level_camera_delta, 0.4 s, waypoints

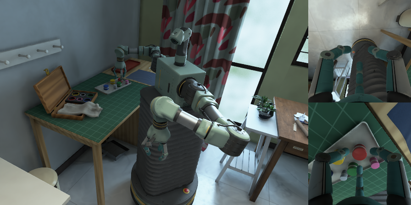R -237 759 1674, -1 100 0, 98 1 -19, 58, tips 0 -37 146, 32 19 147, -32 19 146. L 65 642 652, 0 100 0, -100 0 -5, 48, tips 0 32 146, 28 -16 147, -28 -16 147. Base. Camera 817, 4 51 86, 100 -8 0

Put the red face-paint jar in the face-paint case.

R499520500501500499485t500507500i493496500m507495500 L500500500500500500501t500500500i500500500m500500500 B500500500
